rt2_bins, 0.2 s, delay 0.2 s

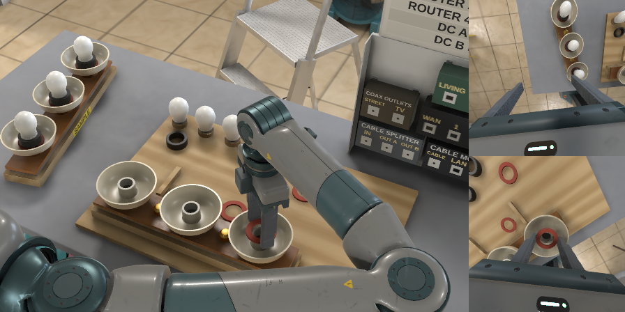R 449 -344 985, 0 0 -100, -72 -70 0, 57. L 564 409 1205, 0 0 -100, 0 -100 0, 128. Base. Camera -264 -632 1917, 65 31 -70, 43 -90 -1

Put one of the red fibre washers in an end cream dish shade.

0 128 129 127 128 128 128 166 128 128 128 128 128 128 0 128 128 128
